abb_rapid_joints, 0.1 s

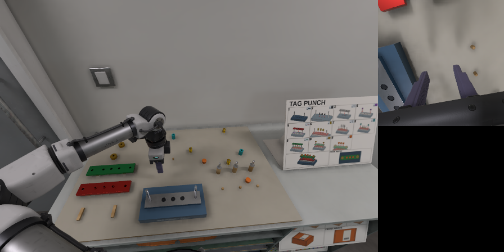R joints -70 99 89 120 -99 -87 41, 650 72 951, -2 -1 -100, 100 -1 -2, 44. Torso joints 657. Base. Head -5 39. Camera 255 -7 1460, 78 -7 -63, -8 -100 0
MoveAbsJ [-70.4,98.7,89.2,119.8,-99.1,-86.6,41.3], vmax, fine, tool0;
g_MoveTo 43.9;
Set_torso [657.5];
Set_base [0.0,0.0,0.0];
Set_head [-4.8,38.9];

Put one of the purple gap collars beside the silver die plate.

MoveAbsJ [-65.9,97.9,90.9,109.0,-97.8,-86.8,47.7], vmax, fine, tool0;
